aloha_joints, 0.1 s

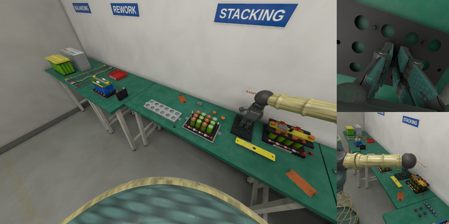R joints 113 62 51 103 -84 -70 -30, 717 -432 31, 0 0 -100, 91 -41 1, 12. Torso joints 593. Camera 131 12 645, 70 12 -70, 17 -99 0
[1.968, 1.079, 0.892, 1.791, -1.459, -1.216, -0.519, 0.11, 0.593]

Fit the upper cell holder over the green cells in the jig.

[1.968, 1.079, 0.892, 1.791, -1.459, -1.216, -0.519, 0.00, 0.593]
